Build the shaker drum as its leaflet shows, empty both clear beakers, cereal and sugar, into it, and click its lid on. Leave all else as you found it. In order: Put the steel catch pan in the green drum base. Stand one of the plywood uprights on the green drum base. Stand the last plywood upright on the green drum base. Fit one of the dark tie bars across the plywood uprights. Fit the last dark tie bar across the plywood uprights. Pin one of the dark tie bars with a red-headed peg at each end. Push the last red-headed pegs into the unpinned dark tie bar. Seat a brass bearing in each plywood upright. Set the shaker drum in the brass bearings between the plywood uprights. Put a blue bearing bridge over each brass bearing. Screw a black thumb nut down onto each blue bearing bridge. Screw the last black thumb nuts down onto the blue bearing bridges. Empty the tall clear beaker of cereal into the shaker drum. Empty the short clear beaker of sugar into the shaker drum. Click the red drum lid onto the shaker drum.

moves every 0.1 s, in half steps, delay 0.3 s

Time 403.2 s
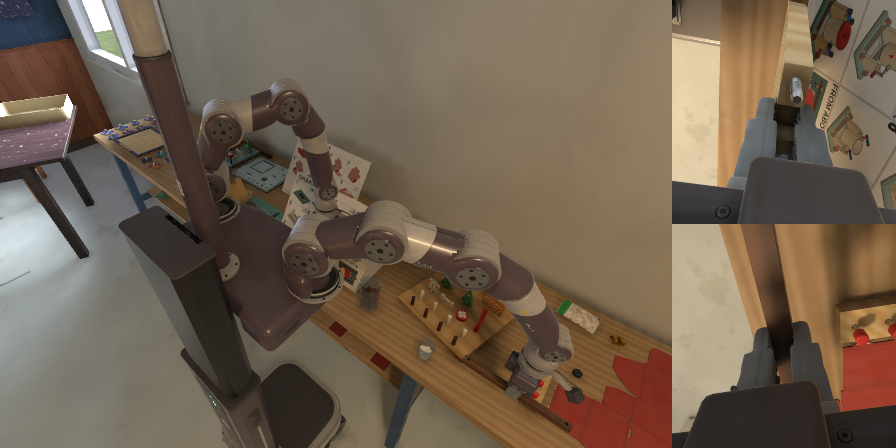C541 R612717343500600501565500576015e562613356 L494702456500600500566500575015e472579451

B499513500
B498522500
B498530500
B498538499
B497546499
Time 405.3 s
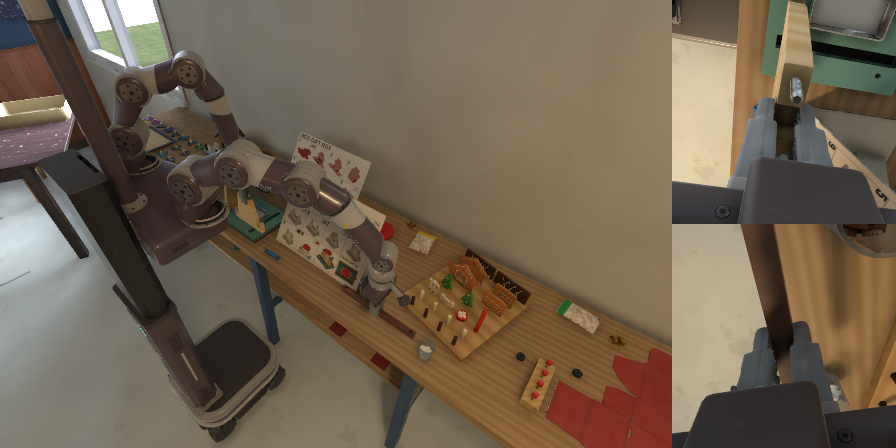C541 R528716404500600500565500576015e477613419 L411702519500600500566500575015e388579514

B499513500
hold
hold
hold
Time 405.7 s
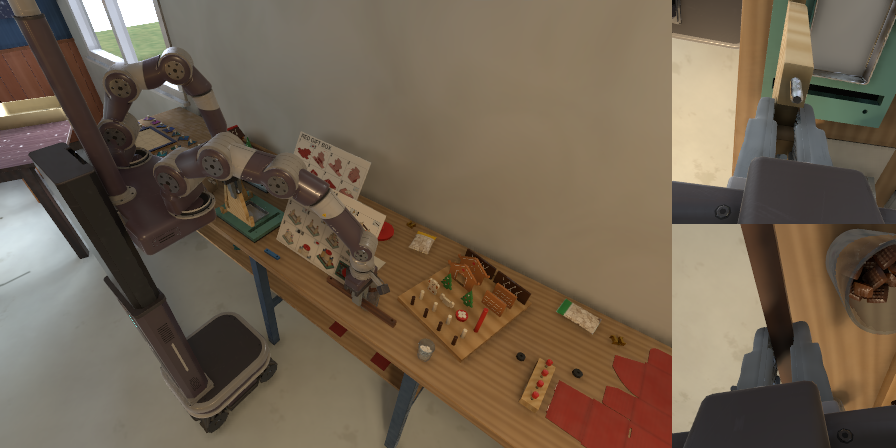C541 R518716411500600500565500576015e469613425 L402702526500600500566500575015e380579520

hold
hold
hold
hold
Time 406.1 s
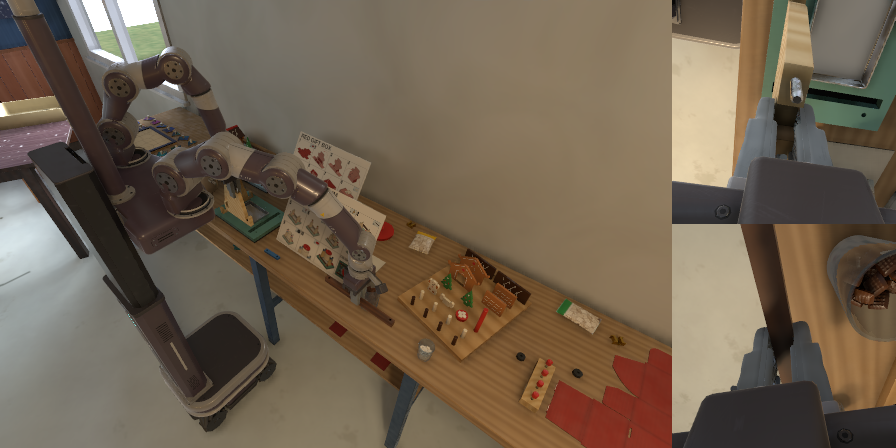C541 R519717411500600501565500576015e469613425 L402702525500600501566500575015e380579520

hold
hold
L503498500500514500500
L510498502500528500500
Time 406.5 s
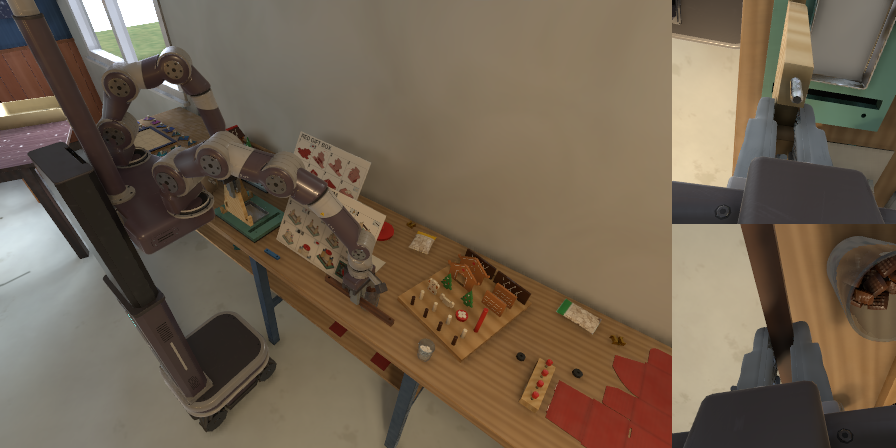C541 R518716411500600500565500576015e469613425 L402702526500600500566500575015e380579520

L517500504500544500500
L522502504500556500500
L525502505499562498500
L527500503499564498500
